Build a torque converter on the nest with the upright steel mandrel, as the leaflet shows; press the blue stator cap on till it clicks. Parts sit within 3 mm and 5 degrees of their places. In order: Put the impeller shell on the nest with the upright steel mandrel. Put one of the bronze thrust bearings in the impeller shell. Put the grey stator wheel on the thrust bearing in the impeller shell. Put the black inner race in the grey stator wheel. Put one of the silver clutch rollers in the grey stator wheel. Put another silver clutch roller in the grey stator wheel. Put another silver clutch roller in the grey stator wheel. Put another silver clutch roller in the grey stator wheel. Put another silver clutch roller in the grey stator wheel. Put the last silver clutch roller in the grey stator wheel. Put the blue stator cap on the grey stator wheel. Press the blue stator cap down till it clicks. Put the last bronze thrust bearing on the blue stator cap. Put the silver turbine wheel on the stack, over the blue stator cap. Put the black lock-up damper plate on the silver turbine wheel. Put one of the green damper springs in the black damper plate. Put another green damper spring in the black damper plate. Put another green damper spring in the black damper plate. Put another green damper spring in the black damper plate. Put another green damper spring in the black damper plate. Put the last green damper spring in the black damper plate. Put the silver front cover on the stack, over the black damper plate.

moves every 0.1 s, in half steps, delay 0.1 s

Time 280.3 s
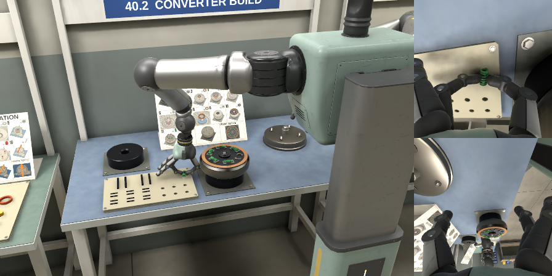C528 R596664586467594491521498402119t500431645i523603629m500567647r477603629e689569587 L475707561493600499600507498008t500515629i523399631m500489630r477399631e459586510

L501490499501496501500t500495498i500506505m500507497r500506505
L501478499500494500500i500507505r500506505
L501468499501486499500i500507505r500507505
L501462499501474499500t500495498i500507504m500508496
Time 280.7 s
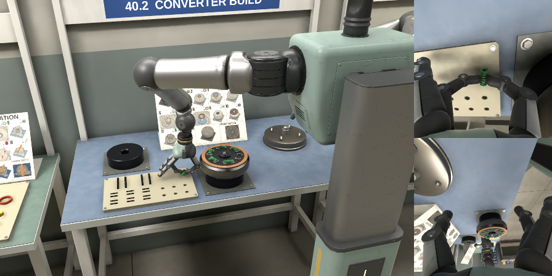C528 R596664586467594491521498402119t500431645i523603629m500567647r477603629e689569587 L475705561493600499600507500007t500515628i523407637m500489630r477406637e458585510

L503458497500466500500i500507504
L504456499500462500500i500507504r500503501
L501456499500460500500i500507504r500503502
L501454501501462499500r500504502e497480497
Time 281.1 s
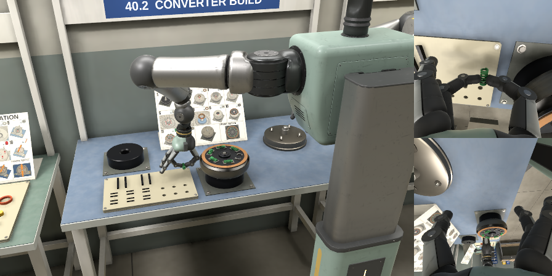C528 R596663586467594491521498402119t500431645i523603629m500567647r477603629e689569587 L475697561494600498597506524007t500514629i523415642m500489630r477412640e457582506

L501456499500462497500r500505502e497482494
L501456499499462499500r500502501
L501458499500462500500r500503502
L501456499500462500500r500504502
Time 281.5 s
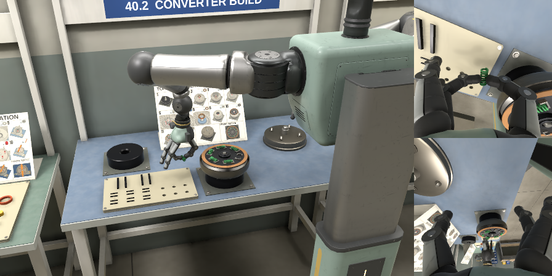C528 R596663586467594491521498402119t500431645i523603629m500567647r477603629e689569587 L475686561497600497584504554007t500514629i523420645m500489630r477417643e456578502

L504458499501462499500r500503501
L509462498501462499500
L513466496500464500500r500501500
L519474497500464500500
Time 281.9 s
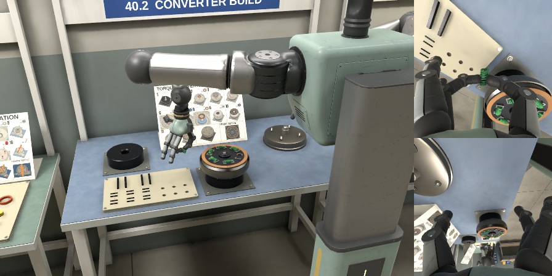C528 R596664586467594491521498402119t500431645i523603629m500567647r477603629e689569587 L476679561498600497567503574007t500514629i523420645m500489630r477420644e455577500

L526480498503462500500
L533488494503462500500
L537492493500462500500
L543496493500462500500
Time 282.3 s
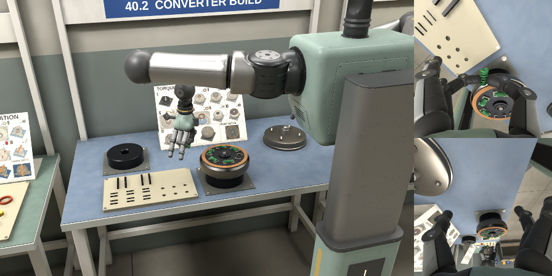C528 R596664587467594491521498402119t500431645i523603629m500567647r477603629e689569587 L480675560499600498544502590007t500514629i523420645m500489630r477421645e455576499

Re499498501 L546498493501462499500e504496516
L544500495503462500500
L544498495503460500500
L544498492501462499500
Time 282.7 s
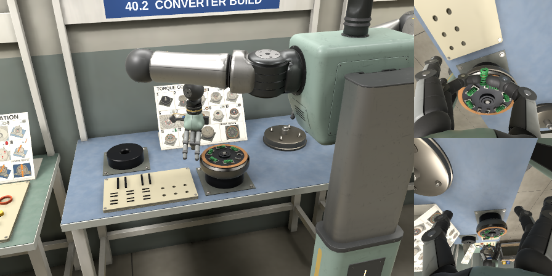C528 R596664586467594491521498402119t500431645i523603629m500567647r477603629e689569587 L491675559500600499513501599007t500514629i523420645m500489630r477421645e456576502

L543498493501462499500
L543500493501462501500
L543500493501462501500
L546498493503462500500
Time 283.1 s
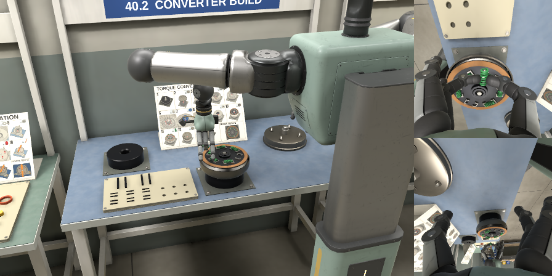C528 R596664586467594491521498402119t500431645i523603629m500567647r477603629e689569587 L499675558500600499487501599007t500514629i523420645m500489630r477421645e457577505

L546498493503462500500
L543498493501462501500e510498532
L543498493500462500500e511496533
L544498495503462500500e511500533
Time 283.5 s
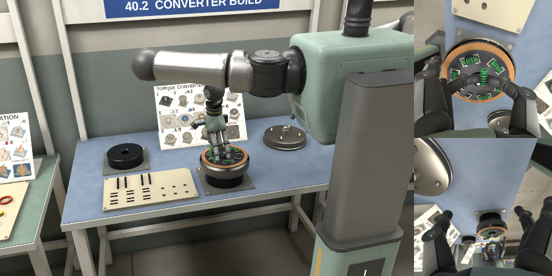C528 R596663586467594491521498402119t500431645i523603629m500567647r477603629e689569587 L508675557500600501459499591007t500514629i523420645m500489630r477421645e458578510

Re500502500 L544500495503462500500e515496537
L543498493501460501500e521486543
L543498493500462500500e519486542
Re499504501 L543498493500462500500
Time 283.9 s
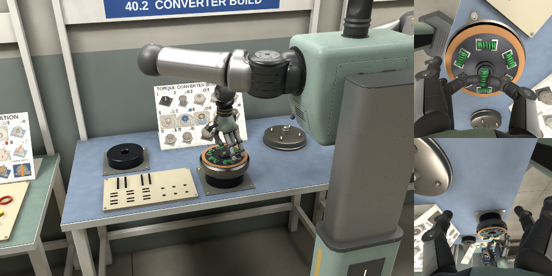C528 R596664586467594491521498402119t500431645i523603629m500567647r477603629e689568587 L518675556499600502431498573007t500514629i523420645m500489630r477421645e463575520

L543500493501462501500
L544500492501462501500e530492548
L538500495501464501500e532482547
L531506496501464501500e528490539
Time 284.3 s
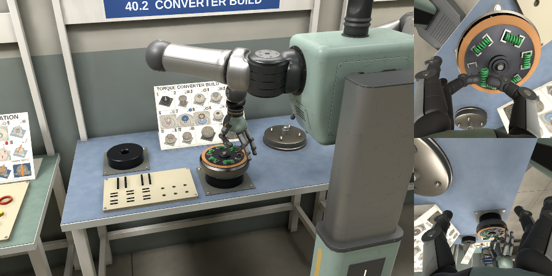C528 R596664587467594491521498402119t500431645i523603629m500567647r477603629e689570587 L528675555498600502414497550007t500514629i523420645m500489630r477421645e469574530

L520512495500470500500e516506523
L507516496500478500500
L500514497500486500500
hold
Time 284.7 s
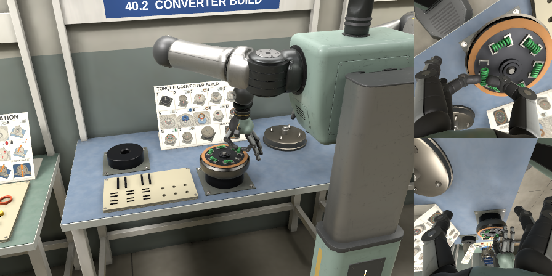C528 R596663587467594491521498402119t500431645i523603629m500567647r477603629e689569587 L531678554497600501406497533007t500514629i523420645m500489630r477421645e471575533

hold
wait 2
L501498499
hold
L501498499501500501500
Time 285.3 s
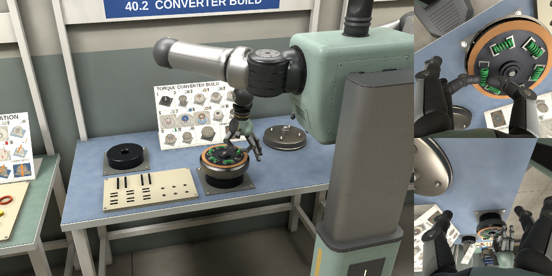C528 R596664586467594491521498402119t500431645i523603629m500567647r477603629e689569587 L531678554497600501405497531007t500514629i523420645m500489630r477421645e471576533

hold
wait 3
L500500497
hold
hold
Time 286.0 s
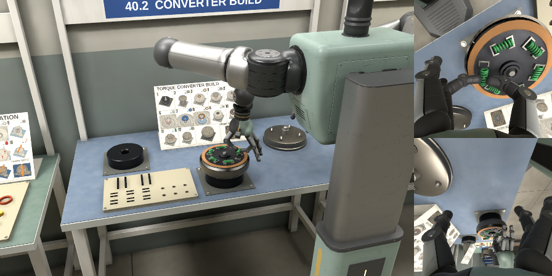C528 R596664587467594491521498402119t500431645i523603629m500567647r477603629e689569587 L531679554496600501405496531007t500514629i523420645m500489630r477421645e471576534

hold
L500504497491498502500
L499512496483498505500
L500514497481500506500e528500534
L501510499486500505500e524492529
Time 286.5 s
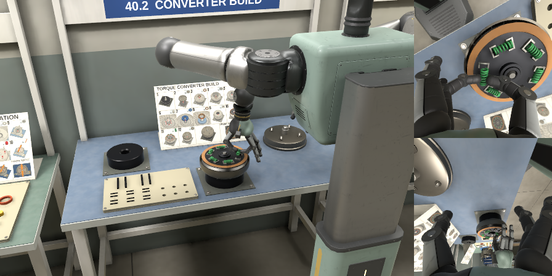C528 R596663586467594491521498402119t500431645i523603629m500567647r477603629e689569587 L531680554495600495405496530007t500514629i523420645m500489630r477421645e473576536

L501506499e519496518
L501506499
L501504499
L501502501
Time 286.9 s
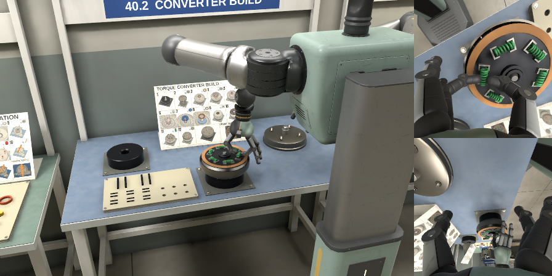C528 R596663587467594491521498402119t500431645i523603629m500567647r477603629e689569587 L531682554492599489405496530007t500514629i523420645m500489630r477421645e477576540

L500502500509500498500
L500506497517502495500
L500506494519502494500
L500504494514500495500
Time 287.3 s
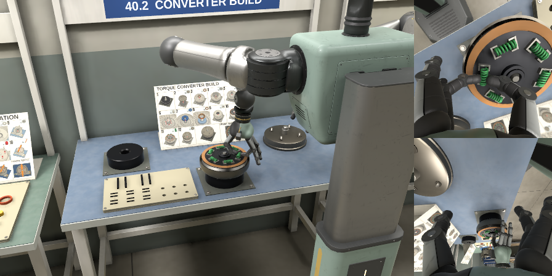C528 R596664587467594491521498402119t500431645i523603629m500567647r477603629e689569587 L531684554495600496405496531007t500514629i523420645m500489630r477421645e473577536

L500502497509500498500
L500500497
hold
hold
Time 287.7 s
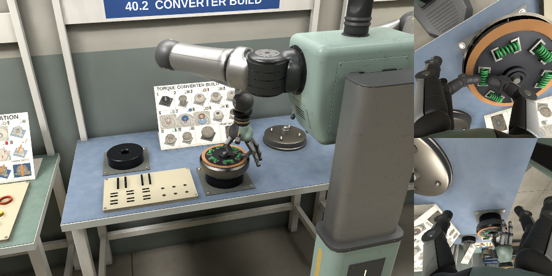C528 R596664586467594491521498402119t500431645i523603629m500567647r477603629e689569587 L531684554496600502405496530007t500514629i523420645m500489630r477421645e472578535

hold
L501498499t500496498m500506497r500501500
Lt500499499m500502499
L501496499t500501500m500499500r500499500
L500494497500502500500r500499500
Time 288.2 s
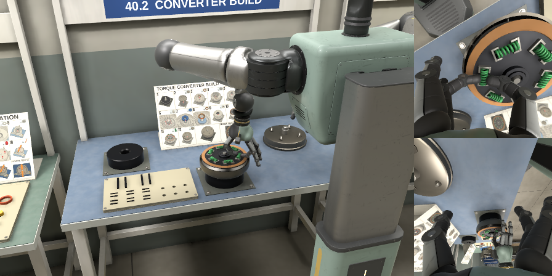C528 R596664586467594491521498402119t500431645i523603629m500567647r477603629e689569587 L531684554496600501405496530008t500514629i523420645m500489630r477422645e472578535

L499486499500510500500t500501500m500499500
L500476500499522499500t500502500m500499500
L501466499500532497500t500504500i500491495m500495500r500490495
L500458497499536499500t500504500i500487492m500494500r500486492
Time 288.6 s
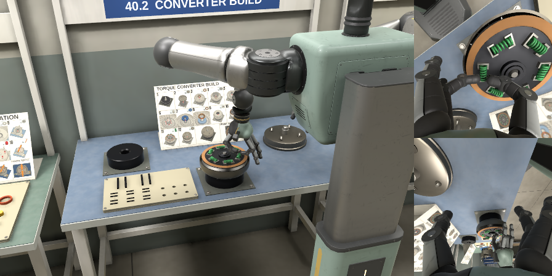C528 R596664587467594491521498402119t500431645i523603629m500567647r477603629e689569587 L531679554498600502410497544012t500516629i523418644m500487631r477419644e471575533

L500456497499536499500i500486492r500486492
L499458499499538499500i500488491r500488491
L489464502499538499500i500490492r500490492e491472481
L479472506497538497500i500492494r500496496
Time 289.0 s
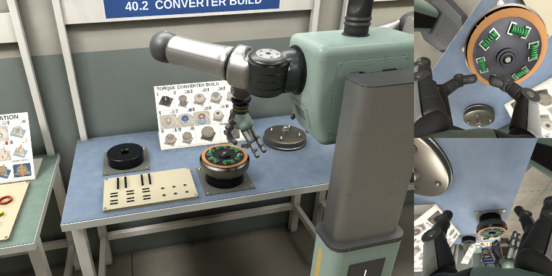C528 R596664586467594491521498402119t500431645i523603629m500567647r477603629e689569587 L530671554499600502424498565019t500519629i523404635m500482631r477404635e469570531

L468480510496538498500r500497498
L464484511497538500500
L461486511499536499500i500499499r500496497
L463486513499536499500r500495496
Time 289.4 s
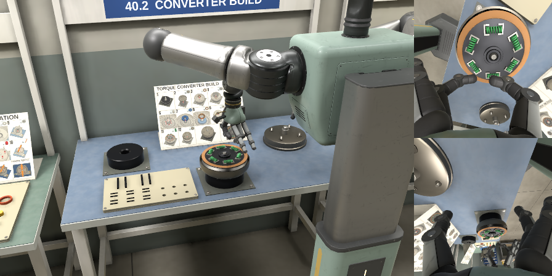C528 R596663587467594491521498402119t500431645i523603629m500567647r477603629e689569587 L523667557501600500446501584020t500519629i523398629m500482631r477402633e466567524

L464486511497538500500
L466486510497536500500
L470488509497530500500
L479492506500522500500
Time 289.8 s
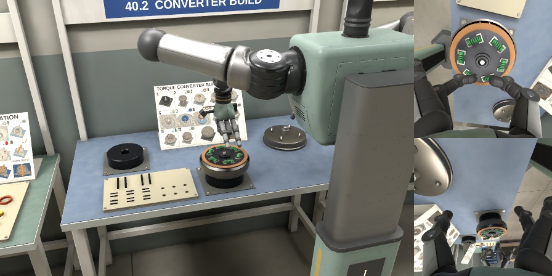C528 R596664586467594491521498402119t500431645i523603629m500567647r477603629e689570587 L514664560501600497473503596020t500520629i523397629m500482631r477398630e462565517

L489494502500512500500
hold
hold
hold
hold
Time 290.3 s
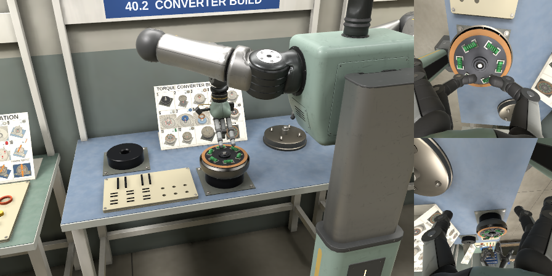C528 R596664586467594491521498402119t500431645i523603629m500567647r477603629e689570587 L513664560501600497478503598020t500520629i523397629m500482631r477398629e462565516

hold
Lt500506507m500493506
Lt500521515m500476515
Lt500541518m500457517
Lt500547511m500453509
Lt500536502
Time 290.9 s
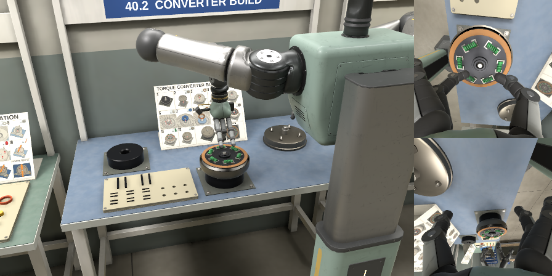C528 R596664586467594491521498402119t500431645i523603629m500567647r477603629e689569587 L513664560501600497478503598060t500537643i523397629m500459646r477398629e462565517

Lt500522497m500484498
hold
Lm500498499
hold
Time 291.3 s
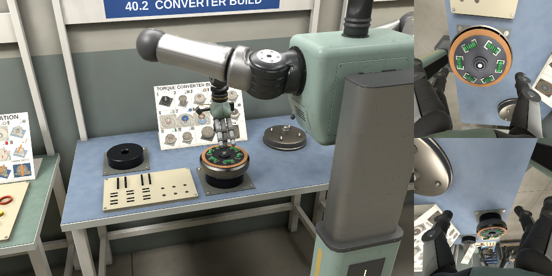C528 R596664586467594491521498402119t500431645i523603629m500567647r477603629e689569587 L513664560501600497478503598126t500574645i523397629m500426647r477398629e462565517

hold
hold
hold
R509508519 L524498524502500496500t500496500m500504500e516494529
R518516540 L550498549502500493500t500495500m500505500e533490557
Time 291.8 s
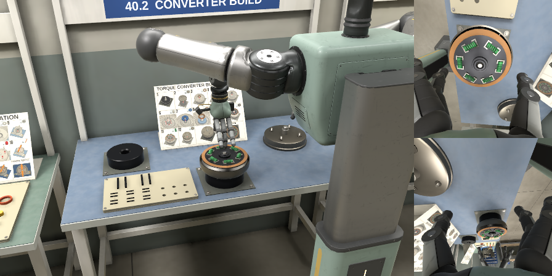C528 R596664587467594491522498402119t500431645i523603629m500567647r477603629e689570587 L513664561502600498478503598126t500576645i523397629m500426646r477398629e463565519

R525524553 L565500565502500493500t500495500m500505500e542492570
R529526561 L576500574503500492500m500501500
R526524561 L576498574503500489500t500492502i500502502m500514503r500502501
R524524559 L575500573505500487500t500500499i500500501m500501500r500500499
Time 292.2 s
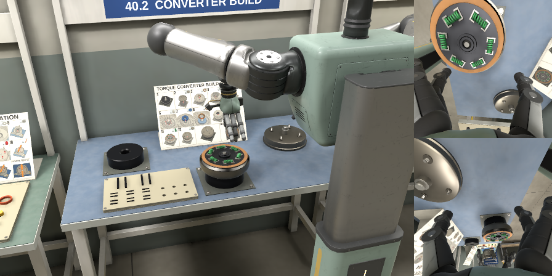C528 R600668597467594490521497402119t500431645i523603629m500567647r477603629e690572586 L526664574507600499479503598121t500570645i523397629m500432647r477398629e470564530

R523526558 L570504574505500487500t500498501m500504501r500499499
R524526559 L569510575503500489500t500502499m500495498
R524524559 L566518578503500489500
R526524561e481506509 L565526579503500489500i500499499e557524553
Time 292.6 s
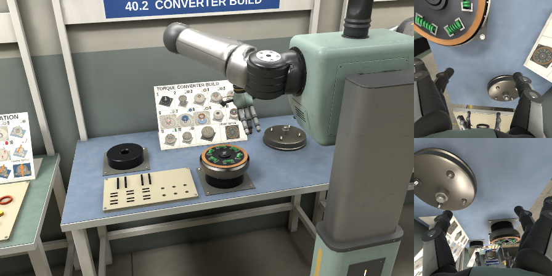C528 R605674611467594490522498402119t500431645i523603629m500567647r477603629e690575587 L541665591515599500479503598114t500568646i523398630m500436648r477397629e480567543

R526526561 L558536577503500489500e560528551
R524524559 L551542576505500487500
R526526558 L548548576505498487500i500498498
R523524558 L545548573505498490500
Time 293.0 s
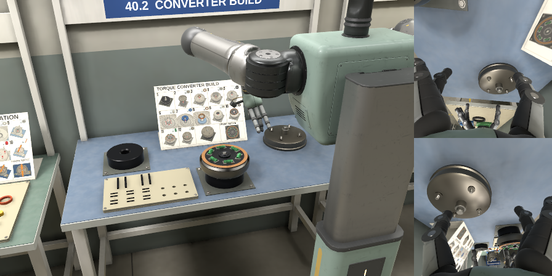C528 R612681627467594490522497402119t500431645i523603629m500567647r477603629e685577589 L556674611525597502479503598118t500569645i523399631m500433646r477397629e497576556

R520522555 L545550573505500490500
R519520548 L541546568505500490500
R517518539 L533536554503500492500
R513512532 L524526538503500494500
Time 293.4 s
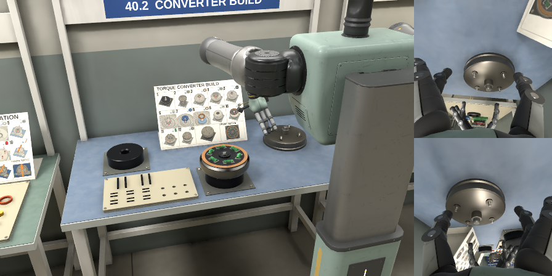C528 R616686637467594490522497402119t500431645i523603629m500567647r477603629e680580590 L565683625532595504479503598118t500569645i523399631m500433646r477397629e509583562

R506504516 L511512517
L503502503
hold
L497498497501500499500
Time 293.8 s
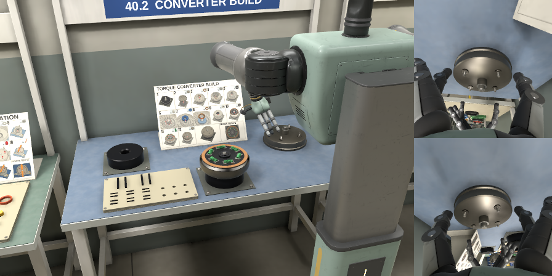C528 R618687642467594490522498402119t500431645i523603629m500567647r477603629e677582591 L569687631534594505479503598118t500569645i523399631m500433646r477397629e516587564

hold
hold
hold
R499498496
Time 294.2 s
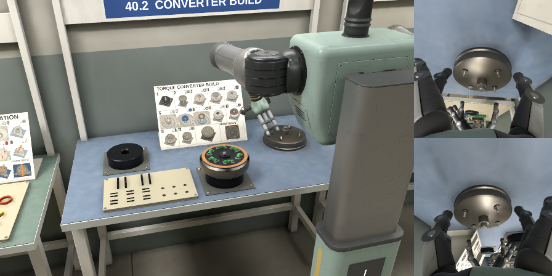C528 R618687642467594491521498402119t500431645i523603629m500567647r477603629e677582591 L568687631534594505479502598118t500569645i523399631m500433646r477397629e516587564

R496498496 L497498494
hold
hold
hold
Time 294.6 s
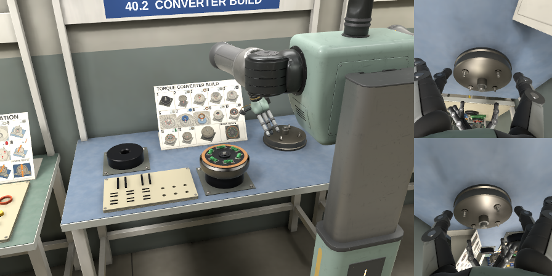C528 R617687642467594491521498402119t500431645i523603629m500567647r477603629e677582591 L568687631534594505479502598118t500569645i523399631m500433646r477397629e515587564

hold
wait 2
R497524500500496500500 L502524496500496500500
R494552505500494500500 L505550493500492500500
R493568507500494500500 L506566492500492500500
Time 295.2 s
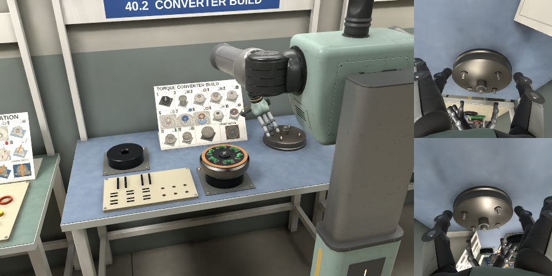C528 R617693643467594490524497403119t500431645i523603629m500567647r477603629e673586592 L569693630534594506477503597118t500569645i523399631m500433646r477397629e517591564

R491566505500494500500 L506564497500494500500
R485548498 L516546499
R476520492 L523520501
R475504488 L527504503
